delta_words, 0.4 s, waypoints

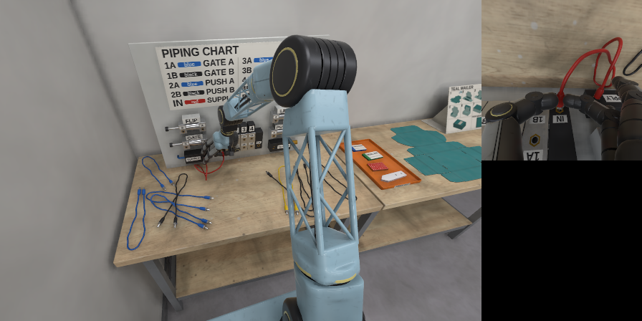R -90 640 808, -18 94 28, -95 -10 -28, 6, tips 0 -17 158, 30 94 176, 0 12 161, -30 93 176. Base. Head -16 40. Camera 750, 0 64 77, 100 0 0

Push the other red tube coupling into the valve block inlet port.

R left 2 down 4 away 6 close 6t500508494i500500500m500485491r500500500 B500500500
